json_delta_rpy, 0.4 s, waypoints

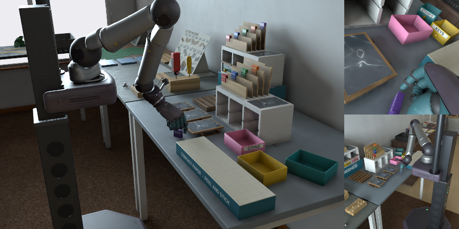R 390 -75 36, 20 13 -97, 56 -83 0, 33, tips 15 14 125, 15 80 125, 6 43 74, -10 40 66, -22 40 59. Base. Camera -104 -1332 630, 33 87 -36, 93 -36 -3

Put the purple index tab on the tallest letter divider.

{"arm": {"position": {"x": -0.1, "y": 0.0, "z": 0.0}, "grip": 0.26, "thumb": {"thumb_x": 0.0, "thumb_y": 6.0, "thumb_z": 0.0}, "index": {"index_x": 0.0, "index_y": -5.0, "index_z": 0.0}, "middle": {"middle_x": 0.0, "middle_y": 0.0, "middle_z": 0.1}, "ring": {"ring_x": -0.1, "ring_y": 0.4, "ring_z": -0.8}, "little": {"little_x": 0.2, "little_y": 0.0, "little_z": 0.1}}, "base": {"forward": 0.0, "left": 0.1, "turn_left": 0.0}}
